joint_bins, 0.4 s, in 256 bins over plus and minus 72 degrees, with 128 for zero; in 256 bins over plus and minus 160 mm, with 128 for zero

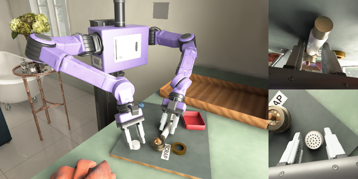R joints 112 59 49 109 -97 -60 -99, 568 -298 31, 46 -5 -88, -10 -99 0, 45. L joints 93 5 65 69 -61 -31 -5, 588 -148 32, 25 -62 -74, 93 37 0, 36. Torso joints 689. Base. Camera 957 -625 497, -70 57 -43, 63 78 1

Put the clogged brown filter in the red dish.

132 128 129 128 135 124 128 123 133 127 130 127 132 123 130 98 128 128 128 128
